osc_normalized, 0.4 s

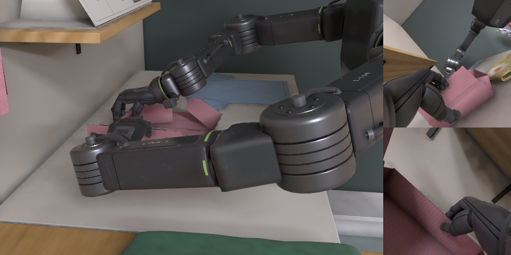R 634 -40 46, 42 -1 -91, 91 -3 42, 0, tips 12 34 105, 17 46 105, 3 46 105, -10 47 101, -24 51 91. L 522 195 89, -1 -69 -72, 1 72 -69, 55, tips 12 -5 104, 18 -73 106, 4 -73 106, -10 -74 102, -23 -76 91. Base. Camera 326 925 429, 13 -92 -37, -99 -14 -1

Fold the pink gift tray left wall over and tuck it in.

[0.000, 0.000, 0.000, 0.000, 0.000, 0.000, 1.00, 0.000, 0.000, 0.000, 0.000, 0.000, 0.000, 0.000, 0.000, 0.000, 0.000, 0.000, 0.000, 0.000, 0.000, 0.000, -0.003, -0.140, 0.025, -0.033, -0.006, -0.043, -0.38, 0.000, 0.000, 0.000, 0.000, 0.000, 0.000, 0.000, 0.000, 0.000, 0.000, 0.000, 0.000, 0.000, 0.000, 0.000, 0.000, 0.000, 0.000]
